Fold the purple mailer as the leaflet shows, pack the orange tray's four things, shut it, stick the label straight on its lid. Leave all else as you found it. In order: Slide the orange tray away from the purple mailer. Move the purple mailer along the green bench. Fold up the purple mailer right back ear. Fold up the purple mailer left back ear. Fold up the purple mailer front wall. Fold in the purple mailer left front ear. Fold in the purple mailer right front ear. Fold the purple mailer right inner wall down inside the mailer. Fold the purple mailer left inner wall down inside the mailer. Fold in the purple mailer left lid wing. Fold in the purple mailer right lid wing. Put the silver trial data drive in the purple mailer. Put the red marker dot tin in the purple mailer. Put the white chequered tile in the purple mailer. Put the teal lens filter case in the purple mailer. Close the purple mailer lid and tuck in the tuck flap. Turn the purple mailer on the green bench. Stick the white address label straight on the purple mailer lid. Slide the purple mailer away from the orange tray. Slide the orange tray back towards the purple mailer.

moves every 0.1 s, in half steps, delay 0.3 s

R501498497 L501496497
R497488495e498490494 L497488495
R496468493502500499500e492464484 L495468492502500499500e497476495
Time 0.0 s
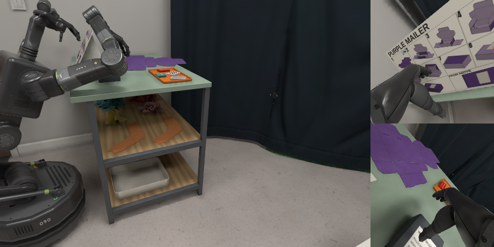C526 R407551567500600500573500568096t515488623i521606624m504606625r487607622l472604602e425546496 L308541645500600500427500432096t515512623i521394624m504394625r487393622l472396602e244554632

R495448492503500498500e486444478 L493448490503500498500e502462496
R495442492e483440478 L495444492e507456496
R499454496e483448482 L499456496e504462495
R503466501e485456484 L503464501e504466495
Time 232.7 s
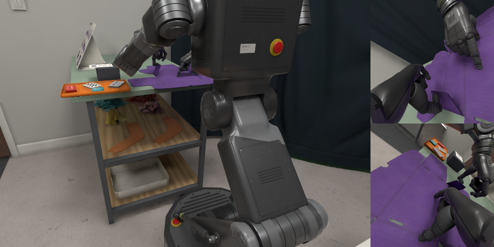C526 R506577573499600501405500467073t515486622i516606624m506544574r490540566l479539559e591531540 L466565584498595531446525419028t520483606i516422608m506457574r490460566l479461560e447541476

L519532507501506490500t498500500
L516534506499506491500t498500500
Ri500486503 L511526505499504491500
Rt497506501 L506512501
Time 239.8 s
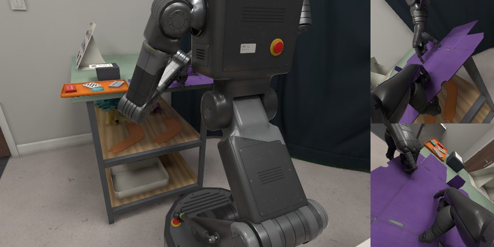C526 R506577573499600501405499467072t515487622i515604624m506544574r490540566l479539559e591531540 L500582530499596526506526404030t516484607i516423607m506457574r490460566l479461560e459573435

L494464516t499499499i500502499
L489456519
L485454524
L481456529t498498498i500501500
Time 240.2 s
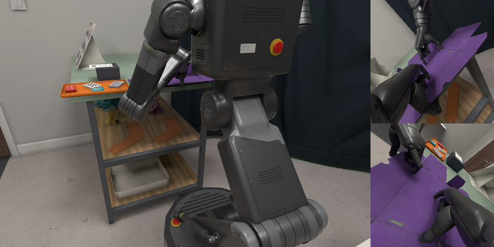C526 R506577573499600501406499467072t515487622i515604624m506544574r490540566l479539559e591531540 L498577533498597526506526404031t517485608i516421608m506457574r490460566l479461560e458571440

L477460534t498497498
L474466541
Ri502489503 L472472545
L472482545t498498498e485478532
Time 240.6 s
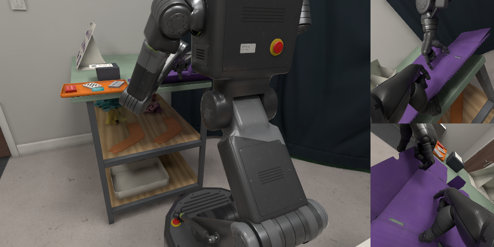C526 R506577573499600501405499468071t515488622i515603624m506544574r490540566l479539559e591531540 L496570537498597526506526404030t517485607i516422608m506457574r490460566l479461560e457569445

L470490546
L469500544
L473508542
L476516540506494501500
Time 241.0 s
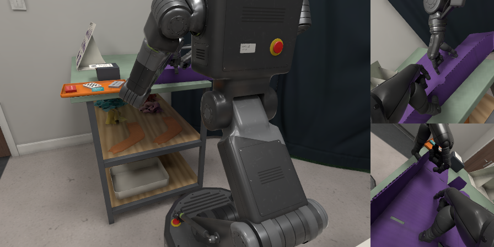C526 R506577573499600501405499468069t516489622i515602625m506544574r490540566l479539559e591531540 L490566546499597526506526404029t517483607i516423608m506457574r490460566l479461560e455566452

Ri503489503 L478518536510488501500
L485514522508490502500t498500499
L496504505
L507488478
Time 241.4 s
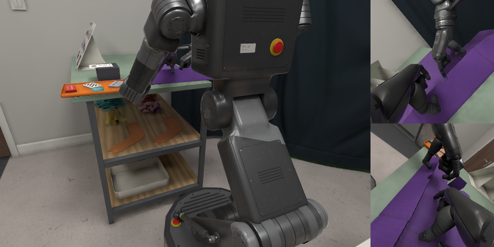C526 R506577573499600501405499468069t516489622i515602625m506544574r490540566l479539559e591531540 L485567554497596528509528404028t516482606i516423608m506457574r490460566l479461560e455563456

R506520498 L520476451t498501500
R508502497i503490502 L533466426t499502500
R508484490t499504501 L533458411497502499500t501501500i501503500
R516480459499494498500t499502501i503491502 L493450413484514501500t502498500i501502500
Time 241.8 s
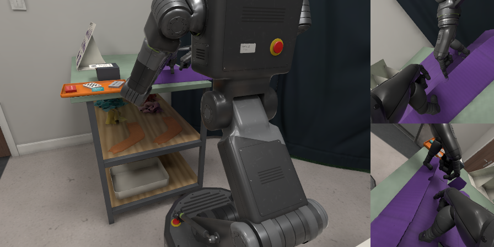C526 R506577573499600501405499468069t516489622i515602625m506544574r490540566l479539559e591531540 L485566552496595530512530405027t515481606i516423608m506457574r490460566l479461560e456565455

R522482424500490500500t499497500i501500500 L453448418471526503500t502495499i501505498m500500498r500500498l500500499
R526492404500488500500t500496500i498510498e559514492 L433464417463534503500t501494499i500505498m500500497r500500497l500500498
R523496408500490500500i497513497e554510491 L435490411462536501500t501499500i500502500m500500501r499500500l499500500
R515508440 L441520407462536501500t500499500i500502500m500500501r500500501l500500501
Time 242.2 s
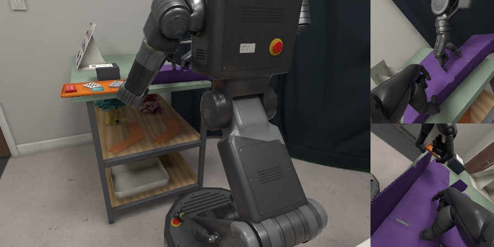C526 R508574567500600500406500465061t515492623i518592627m506544574r490540566l479539559e594531540 L487557535497597524506524403026t516482606i517425608m506457574r490460566l479461560e453566450

R506520477 L451542410469532501500t501493498i501508498m500500499r500500499l500500499e445476416
R502528496 L462566427496520498500t500501500i500501500m500500501r500500501l501500500e448480367
R500526500i500501500 L473578444523508492500t500502501i499497502m500500501e456470323
R502520499 L486558461526502492500l500500501e473470360
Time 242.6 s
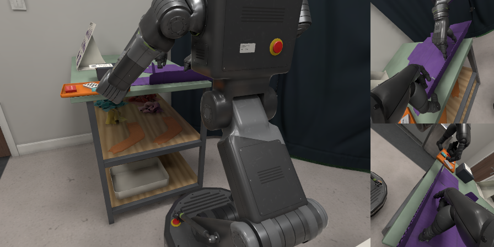C526 R512575552500600501408500460072t515488623i515605624m506544574r490540566l479539559e604534538 L474558516499600499481499402020t516478606i517429607m506457574r490460566l478461559e439557443

L496524483l500500501e490482437
Rt500503501
L501500504
Rt500504501
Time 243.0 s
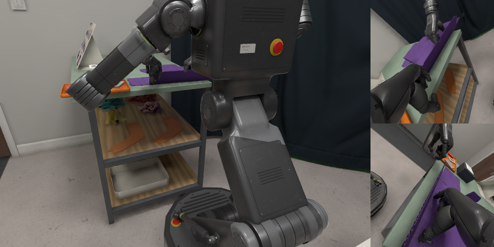C526 R511577552499600501408499460074t515485622i515604624m506544574r490540566l479539559e604535537 L469571506503599510475510404021t516478606i517428608m506457574r490460566l479461559e430552414

Ri500502499
Rt500505501
Rt500505502
Rt500506502
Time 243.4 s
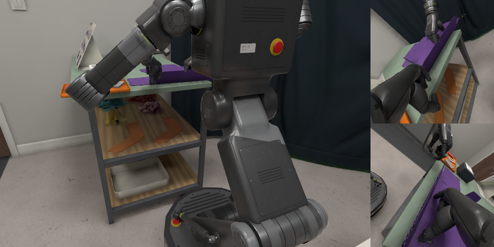C526 R511577552499600500408499460074t515486622i515605624m506544574r490540566l479539559e604535537 L469571506503599510475510404022t516479606i516428608m506457574r490460566l479461560e430551412

Ri500503499
Rt501506502i501503499
Rt501507502i501503499
hold
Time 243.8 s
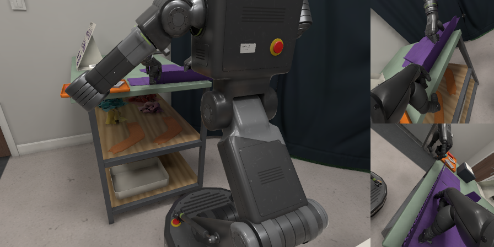C526 R511577552499600500408499460073t515486622i515605624m506544574r490540566l479539559e604535537 L469571506503599510475510404022t516479606i516428608m506457574r490460566l479461560e430551412

Rt500507502 L485506517500502500500
L463514539500506500500
L454508550502502499500
L459492551502492499500
Rt500507501 L474482551503484501500
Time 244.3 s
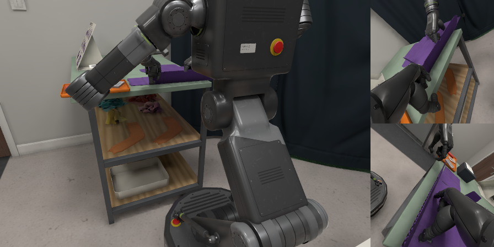C526 R512577552499600501408500460073t515487623i515606624m506544574r490540566l479539559e604535537 L467572508503599510474510404022t516479606i516428608m506457574r490460566l479461560e430551412

Ri500502499 L489480555503480501500i500500499
Rt500506501 L504480557499480498500
Rt500505501 L521482558495482496500
L536484551493486493500
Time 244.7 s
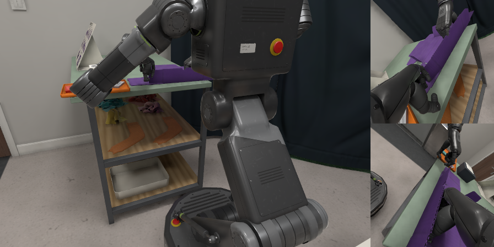C526 R511577552500600501408500460073t515487622i515606624m506544574r490540566l479539559e604535537 L459570519502599512480512403021t516479606i517428608m506457574r490460566l479461560e429552420

L547488539492490491500
Ri500501500 L551492524492492488500i500498501
L552498514494492487500
L547502505497492488500
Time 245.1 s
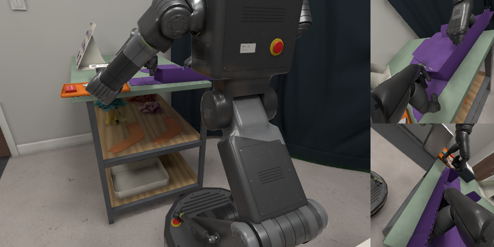C526 R512577552500600501408500460073t516487622i515606623m506544574r490540566l479539559e604535538 L465567530505600508493509401021t516479606i517428607m506457574r490460566l479461560e434555435

Rt499505501 L540504502498494489500
L535514506500494488500t500499500i500501500
Ri500499500 L534526516500496488500t501495499i501506499m500500499r500500498l500500499
L528526513499496491500t501489497i502511496m500500497r500500497l501500497
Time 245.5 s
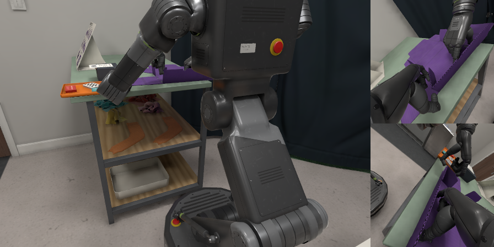C526 R512577552500600501408500460073t516487622i515607623m506544574r490540566l479539559e604535538 L475566532514599505499505400022t516479606i517427608m506457574r490460566l479461560e439558443

L516514506501494497500t500491498i501508497
Ri500498501 L508502497502492499500t501492498i501506498m500500497r500500497l501499497
L507498496502492499500i500503500m500500497r500500497l501500497
Ri500497501 L507500496500492500500t501496499i500504500m500500497
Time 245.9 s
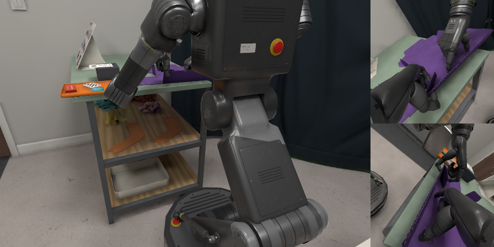C526 R512577552500600501408500460073t515487622i515607623m506544574r490540566l479539559e604535538 L482571534520598505503505400013t517473605i518434606m506457572r490460564l479461558e444562444

Ri500497501 L505500497498492501500t500495499i500505500m500500497r500500497l500500498
L505500497500492500500t501494499i501506499m500500497l500500498
L505500497500494500500t501493498i501506498m500500497r500499497l500500498
Ri500496502 L506500498500494500500t501493497i501506497m500500497l500499498
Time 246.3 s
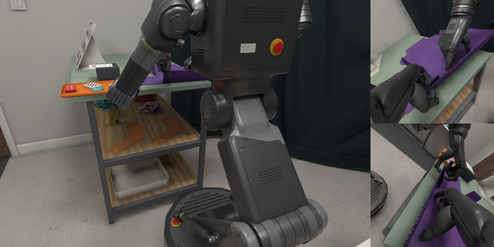C526 R512577552500600501408500460073t515487622i515607623m506544574r490540566l479539559e604535538 L484571533520598507510505401004t518467604i518439605m506456568r490460561l479461554e447564443

Rt499505501 L508500502t501491495i501508496m500500497r500499498
L508500502500498500500t502490494i502510495m500499498r500499498l500499499
Lt502488493i502511494m500499498l500499499
Rt498505501 L508500502497500499500r500499499
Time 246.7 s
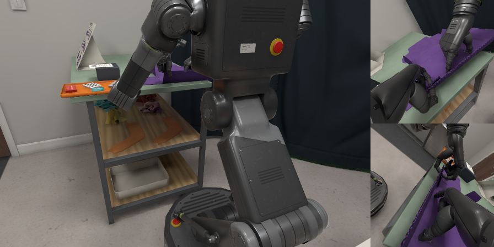C526 R512577552500600501408500460073t515487622i515606623m506544574r490540566l479539559e604535538 L484571533520598509515506401002t517465605i518440605m506456565r490459558l479460552e448564443

Lt503484492i503515493r499499499l500499499
Lr499498499
L507500500500502500500
Lt503483491
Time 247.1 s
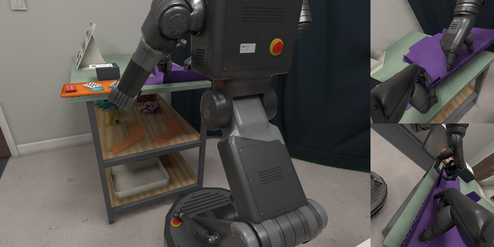C526 R511577552499600500408500460073t515487622i515605624m506544574r490540566l479539559e604535537 L484571533520598508516505401002t517465604i518440605m506455563r490458556l478459551e448565443

hold
hold
Ri500499501
hold
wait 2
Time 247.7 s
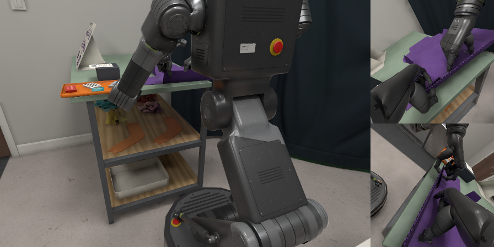C526 R511577552499600500408500460073t515487622i515605624m506544574r490540566l479539559e604535537 L484571533520598509516506402002t517464605i518441606m506455563r490457556l478458551e448565443

Lt502490495i502510496
Lt500498499i500502499
Lt500501500i500499500
Lt500501500i500498500
Lt501502501i500498500
Lt500503500i499497500
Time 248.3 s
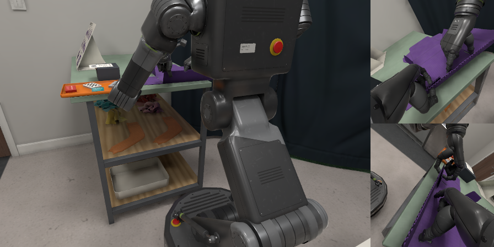C526 R511577552500600501408500460073t515487622i515606623m506544574r490540566l479539559e604535537 L484571533520598509516506402002t517465605i518441606m506455563r490457556l478458551e448565443

Ri500497501 Lt500509500i499493501m500501503r500502502l500501502
Lt499514500i498486501m500501506r500501504l500501503
Ri500496501 Lt498518503i497479504r500502507l501502506
Ri500495501 Lt497515510i497475512m500500506l501501504
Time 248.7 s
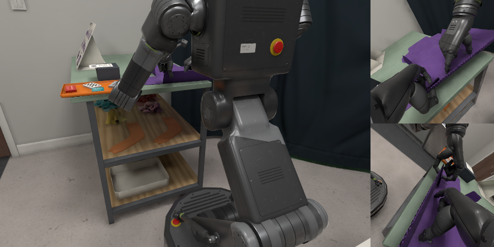C526 R512577552500600501408500460073t515487622i515606623m506544574r490540566l479539559e604535537 L485571533520598508515505401006t517467606i518438606m506455563r490457556l478458551e448565444

Ri501494502 Lt499514515i499483517m500499505r500500504
Ri501493502 Lt501517515i500486513m500500504r500500502l500500502
Ri501491503 Lt503516509i501493506m500500504r500500502
Ri501489503 Lt501509503m500500504r500500502l500500502
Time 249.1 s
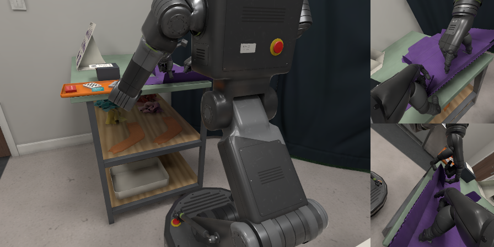C526 R511577552500600501408500460073t515487622i515606623m506544574r490540566l479539559e604535538 L485571533520598508515505401035t515486610i515416613m506456569r490459562l478460556e448565444

Ri501488504 Lt498504500m500501504r500500502
Ri501487504 Lt498501500r500501501l501500501
R503510501i501486504 Lr500501501
R503488501i500487503 Lt500501500
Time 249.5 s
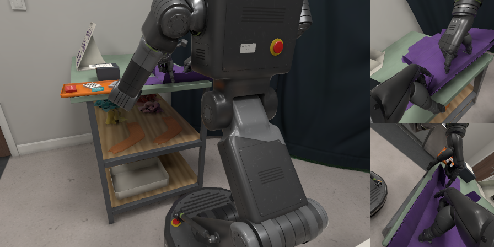C526 R511577552499600500408500460073t515487622i515606623m506544574r490540566l479539559e604535537 L485571533520598508515505401061t517504625i515401625m506456574r490459565l478460558e448565444

R503474501 L500490500l500501501
R503478501t500501500 L502468499
R504476507501502502500t501509502 L502448499m500500499
R510456529503512505500t501512501i499497498 L502442499m500500498
